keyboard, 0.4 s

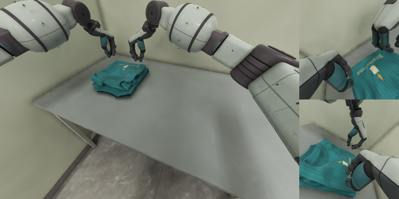R -71 272 629, 1 100 0, -84 0 55, 13, tips 21 41 153, 30 75 155, 6 75 154. L -265 269 696, -1 100 1, -39 1 -92, 14, tips 21 -41 153, 30 -75 155, 6 -75 154. Base. Head 2 46. Camera 1223, 0 72 70, 100 0 0

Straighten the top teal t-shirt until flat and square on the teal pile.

R> a15 r6 s64 z2 L> a29 r6 s54
